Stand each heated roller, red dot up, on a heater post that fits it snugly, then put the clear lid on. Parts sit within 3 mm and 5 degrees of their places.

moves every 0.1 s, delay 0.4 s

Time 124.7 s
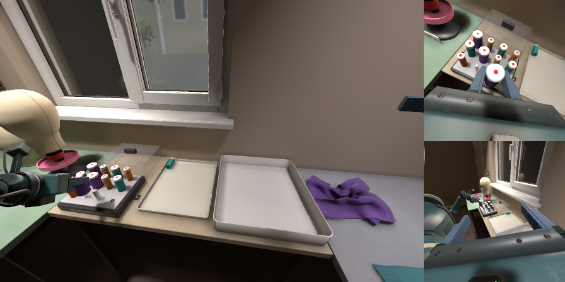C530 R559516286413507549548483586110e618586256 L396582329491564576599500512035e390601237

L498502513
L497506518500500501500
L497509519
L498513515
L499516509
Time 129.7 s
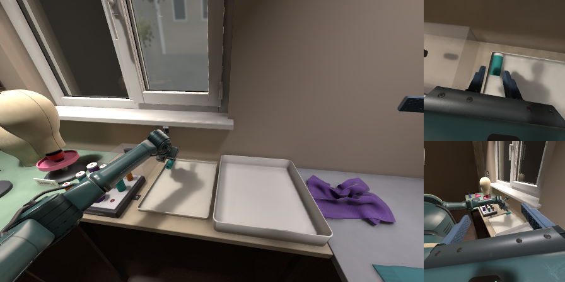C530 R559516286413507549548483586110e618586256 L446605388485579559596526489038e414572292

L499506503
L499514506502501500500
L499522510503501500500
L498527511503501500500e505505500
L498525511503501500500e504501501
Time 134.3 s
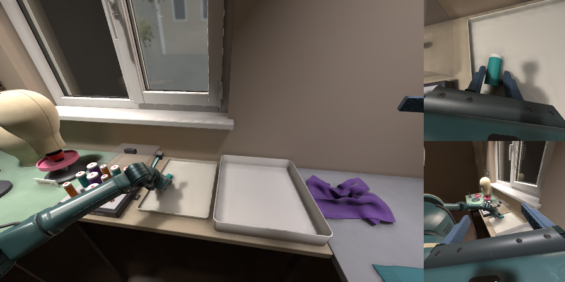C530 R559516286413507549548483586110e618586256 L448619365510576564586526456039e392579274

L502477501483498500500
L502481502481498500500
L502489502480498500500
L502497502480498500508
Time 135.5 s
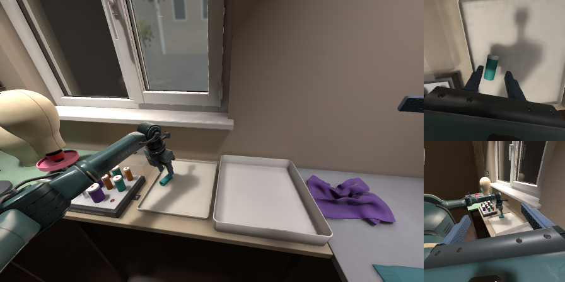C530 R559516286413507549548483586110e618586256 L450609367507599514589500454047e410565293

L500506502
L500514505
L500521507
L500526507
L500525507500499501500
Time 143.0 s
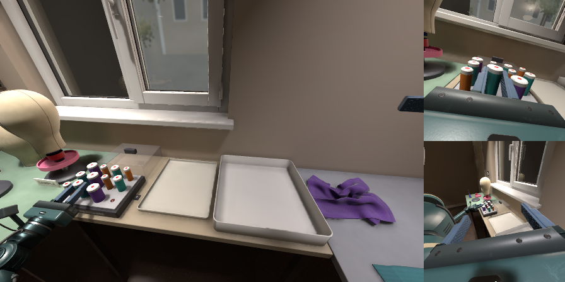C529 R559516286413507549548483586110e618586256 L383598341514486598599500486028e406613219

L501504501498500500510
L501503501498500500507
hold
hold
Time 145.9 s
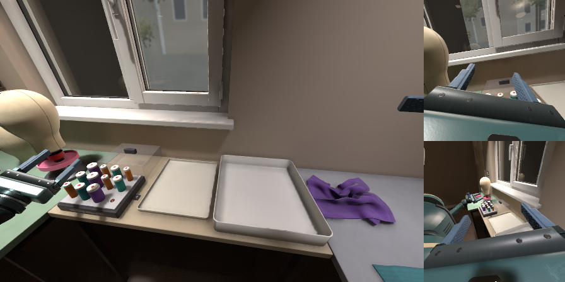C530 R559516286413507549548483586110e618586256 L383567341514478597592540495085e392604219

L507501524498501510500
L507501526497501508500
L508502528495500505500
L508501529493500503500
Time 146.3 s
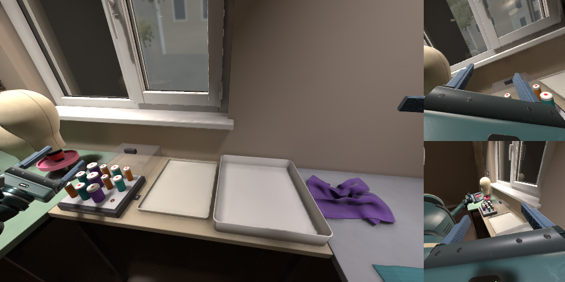C530 R559516286413507549548483586110e618586256 L384566343519478596581558498086e395607224

L508502529491500500500
L507503528489500498500
L506505528487499496500
L506507527486498494500
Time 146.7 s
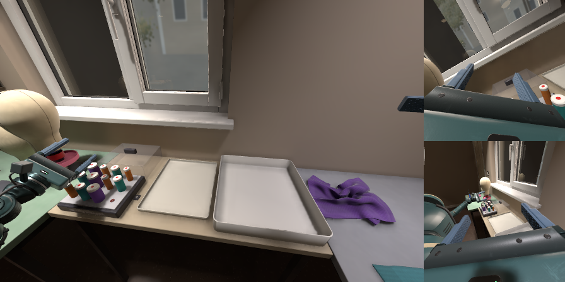C530 R559516286413507549548483586110e618586256 L387567355521485597575566494086e390603232

L506510526485497492500
L506512526484496490500
L505512524483495490500
L505512522484495490500
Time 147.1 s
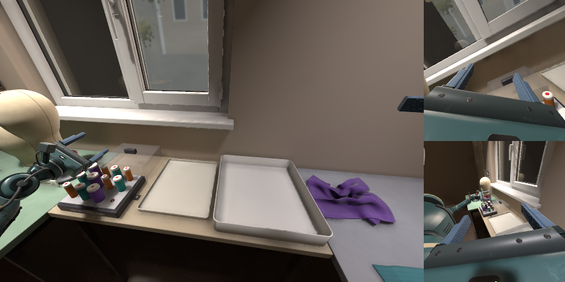C530 R559516286413507549548483586110e618586256 L390569367521500598577562484086e382593240

L505511520484494490500
L506512519484494489500
L505511518485494489500
L505511517485494489500
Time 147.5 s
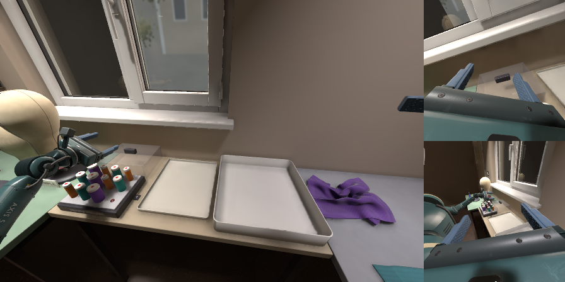C530 R559516286413507549548483586110e618586256 L392573377516520597585547476086e385590253

L505510516485494490500
L505509516485494490500
L504509515485493490500
L505510515486493491500
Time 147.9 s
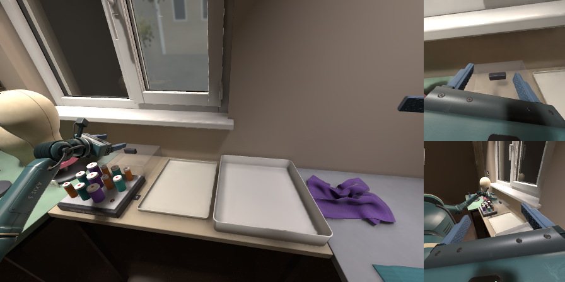C530 R559516286413507549548483586110e618586256 L394578385513539591593528475086e390587265

L505511512488494492500
L503511509491495494500
L501510504495497497500
L500510501498499499500
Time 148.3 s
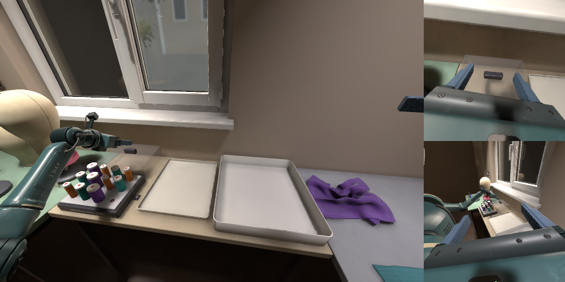C530 R559516286413507549548483586110e618586256 L396582391511556582598509480086e395581276

L500507500
L500504500
hold
L500501500
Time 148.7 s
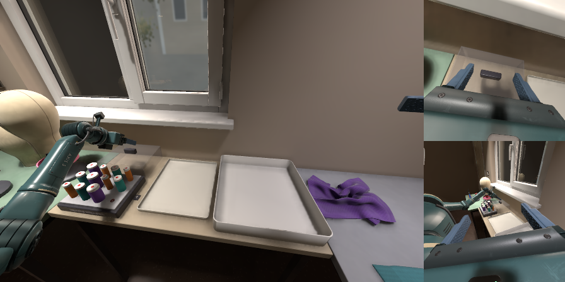C530 R559516286413507549548483586110e618586256 L397586395511564576599500486086e399576283

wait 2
L500502501
L500506502
L500514505
L500522507e509505504
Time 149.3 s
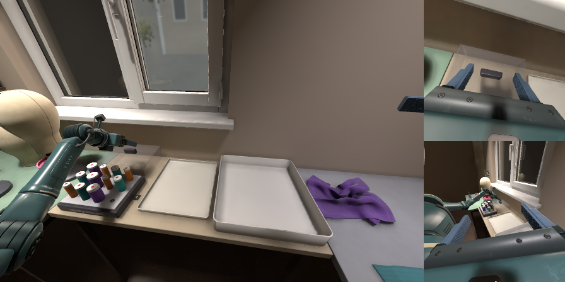C530 R559516286413507549548483586110e618586256 L397588395511564576599500486086e400577282

L500526509
L501525509
L500517506
L500509503
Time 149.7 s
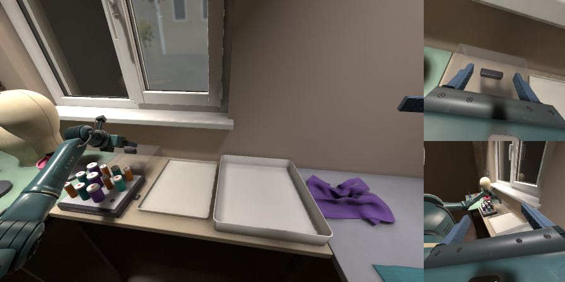C530 R559516286413507549548483586110e618586256 L397591396511564576599500486086e400577283

L500503501
hold
hold
L500500500500500500460
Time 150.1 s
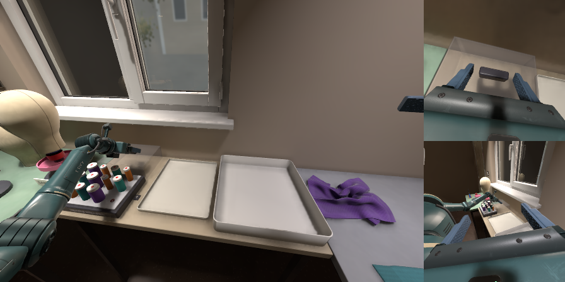C530 R559516286413507549548483586110e618586256 L397600399511564576599500486086e404578284

L500500500500500500460
L500501500500500500460
L500500500500500500468
hold
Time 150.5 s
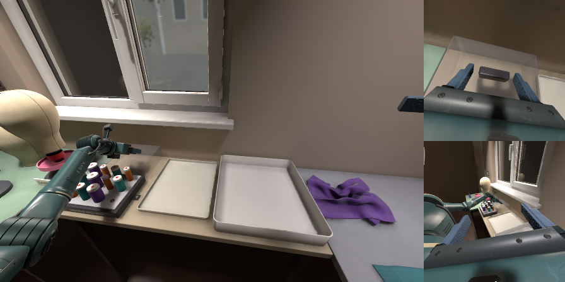C530 R559516286413507549548483586110e618586256 L397601399511564576599500486085e404578285

hold
hold
hold
L500495500
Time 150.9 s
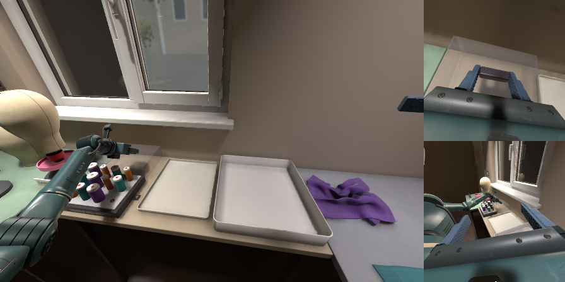C530 R559516286413507549548483586110e618586256 L397601399511564576599500486060e404578285

L499487500
L499470500
L500455500
L501445499
L500445494
L497451482e489492496
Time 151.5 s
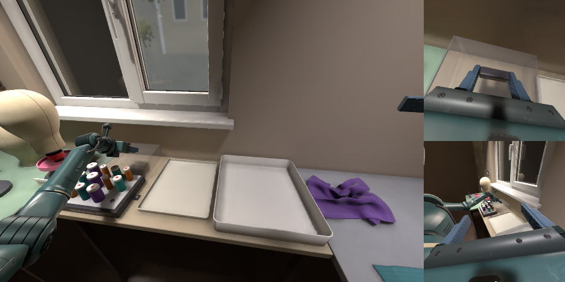C530 R559516286413507549548483586110e618586256 L397598399511564576599500486060e404577285

L496460469
L494476456
L493489449
L493499445
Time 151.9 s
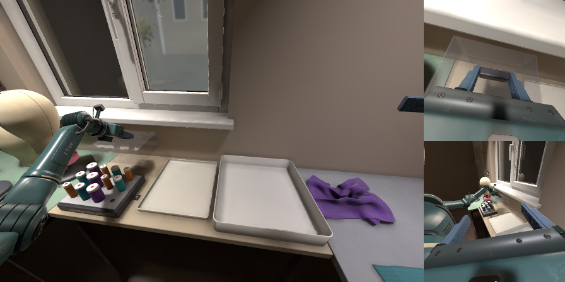C530 R559516286413507549548483586110e618586256 L397577397511564576599500486060e401570287

L493501445500500500500e477522459
L494504445
L494506448
L495507459
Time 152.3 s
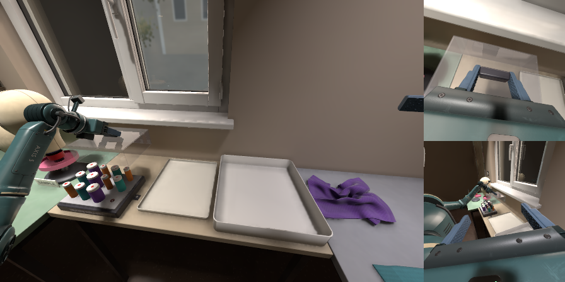C530 R559516286413507549548483586110e618586256 L395568379511564576599500486060e392574278

L497506472
L498504486
L499502495
hold
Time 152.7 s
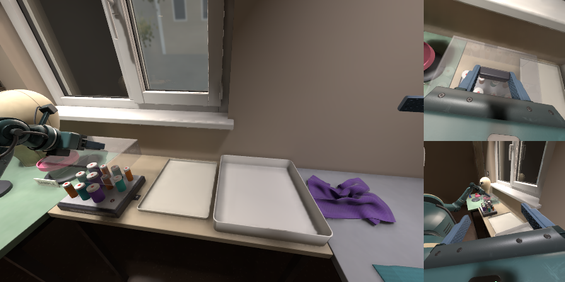C530 R559516286413507549548483586110e618586256 L392569357510564576599500486060e383582260

hold
L500500500
hold
L500501500
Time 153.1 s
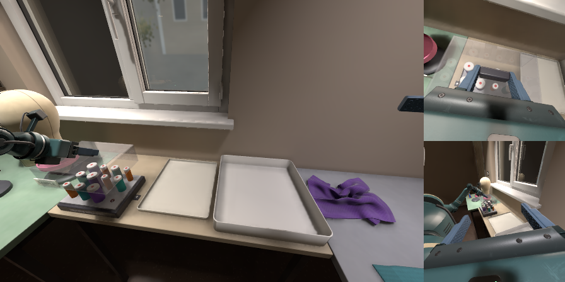C530 R559516286413507549548483586110e618586256 L391571352511564576599500486060e380583253

L499507500
L498516500
L498530499
L498539499e507519484
L499536500
L500524500
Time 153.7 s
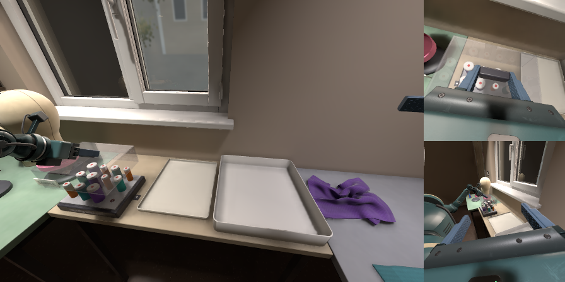C530 R559516286413507549548483586110e618586256 L391573352511564576599500486060e380584252

L500511500
hold
hold
hold
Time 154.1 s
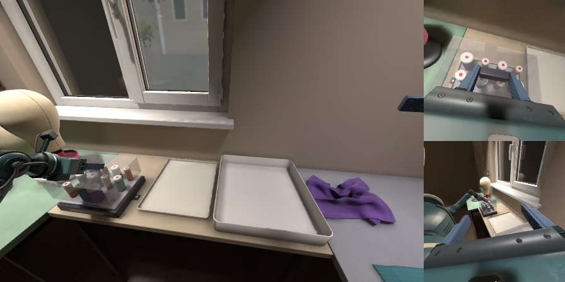C530 R559516286413507549548483586110e618586256 L391587352511564576599500486060e382590247

L501501499
L501503500
L501506500
L500508500
L500509499
L500508500
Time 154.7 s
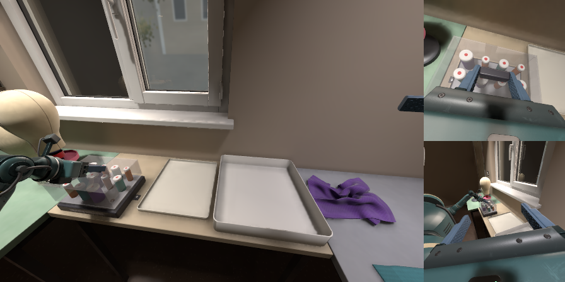C530 R559516286413507549548483586110e618586256 L391589352511564576599500486060e383591245

L500505500
hold
hold
L500503500500500500522
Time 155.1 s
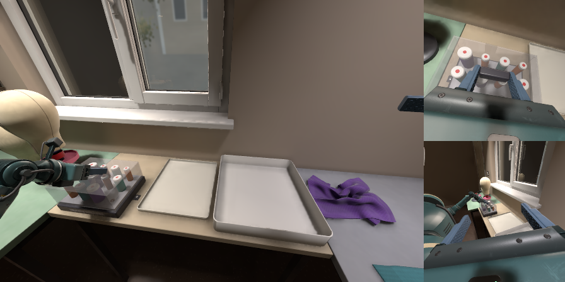C530 R559516286413507549548483586110e618586256 L391592352511564576599500486060e384592244

L500502500
L500495498
L499486494
L498473489
L498466483
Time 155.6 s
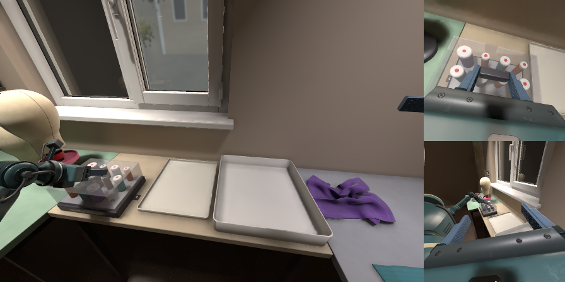C530 R559516286413507549548483586110e618586256 L391593352511564576599500486062e384593244

L497465479
L497470478e492491493
L498479482
L498488487
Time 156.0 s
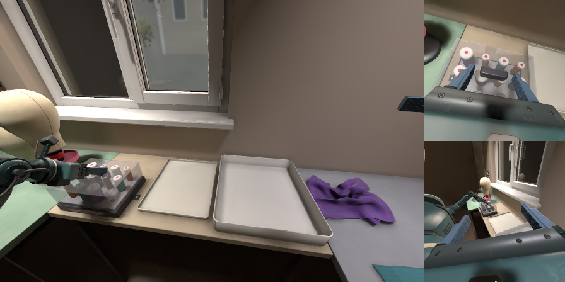C530 R559516286413507549548483586110e618586256 L391587350511564576599500486082e382591244

hold
L500499498
hold
hold
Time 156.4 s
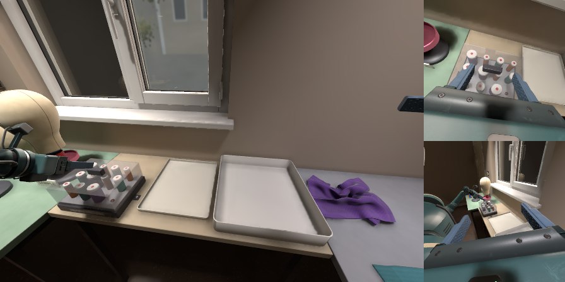C530 R559516286413507549548483586110e618586256 L389575341511564576599500486082e378587241

hold
hold
hold
hold
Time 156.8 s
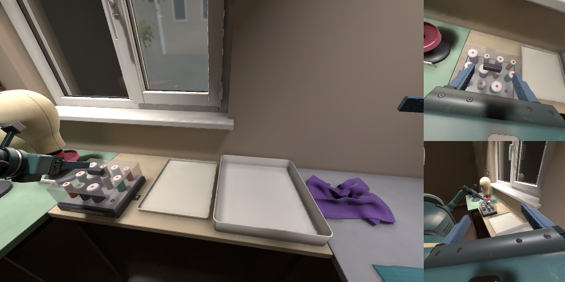C530 R559516286413507549548483586110e618586256 L389574340511564576599500486082e378586240

hold
hold
hold
hold
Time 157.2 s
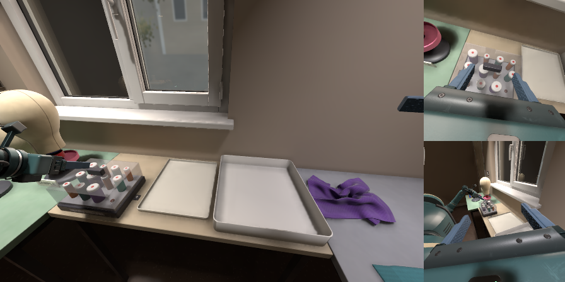C530 R559516286413507549548483586110e618586256 L389574340511564576599500486082e378586240

hold
hold
hold
hold
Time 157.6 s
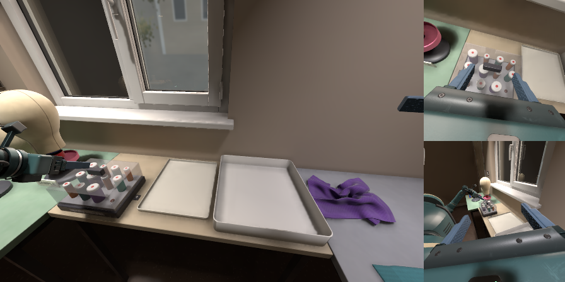C530 R559516286413507549548483586110e618586256 L389574340511564576599500486082e378586240

done
